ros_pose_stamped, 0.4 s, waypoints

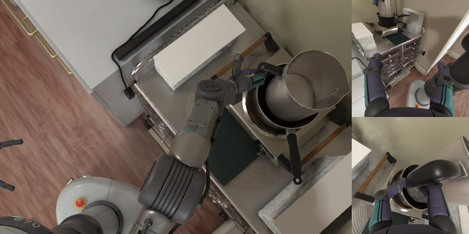R 529 -379 981, 63 -57 -53, -22 -78 58, 6, tips 0 -11 94, 8 8 97, -8 5 96. L 209 95 984, 11 -93 -34, -99 -13 2, 83, tips 0 50 96, 8 -49 97, -8 -49 97. Camera 267 -242 1741, 16 3 -99, 22 -98 1
right_pose: {position: {x: 0.5293, y: -0.3789, z: 0.9807}, orientation: {x: 0.875, y: 0.007, z: 0.355, w: 0.329}}
right_gripper: {position: 0.0059}
right_thumb: {thumb_x: 0.0000, thumb_y: -0.0106, thumb_z: 0.0944}
right_index: {index_x: 0.0076, index_y: 0.0082, index_z: 0.0970}
right_middle: {middle_x: -0.0076, middle_y: 0.0051, middle_z: 0.0964}
left_pose: {position: {x: 0.2090, y: 0.0951, z: 0.9840}, orientation: {x: 0.619, y: -0.534, z: 0.426, w: 0.387}}
left_gripper: {position: 0.0832}
left_thumb: {thumb_x: 0.0000, thumb_y: 0.0500, thumb_z: 0.0960}
left_index: {index_x: 0.0076, index_y: -0.0494, index_z: 0.0967}
left_middle: {middle_x: -0.0076, middle_y: -0.0494, middle_z: 0.0967}

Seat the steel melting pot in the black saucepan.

right_pose: {position: {x: 0.5289, y: -0.3787, z: 0.9339}, orientation: {x: 0.874, y: 0.009, z: 0.355, w: 0.333}}
right_gripper: {position: 0.0000}
right_thumb: {thumb_x: 0.0000, thumb_y: 0.0124, thumb_z: 0.0814}
right_index: {index_x: 0.0076, index_y: -0.0188, index_z: 0.0760}
right_middle: {middle_x: -0.0076, middle_y: -0.0149, middle_z: 0.0834}
left_pose: {position: {x: 0.2088, y: 0.0955, z: 0.9840}, orientation: {x: 0.619, y: -0.535, z: 0.426, w: 0.387}}
